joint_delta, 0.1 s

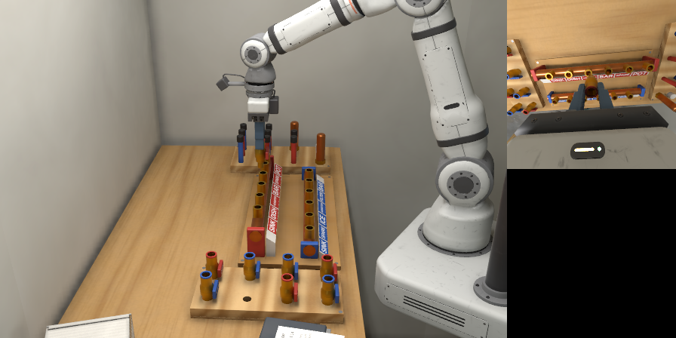R joints -16 13 106 0 61 -17, 514 130 214, 0 1 -100, 54 -84 0, 23. Torso joints 473. Base. Camera -246 1136 749, 55 -71 -43, -80 -61 -2

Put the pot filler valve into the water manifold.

R560521464497514442492 B500500500
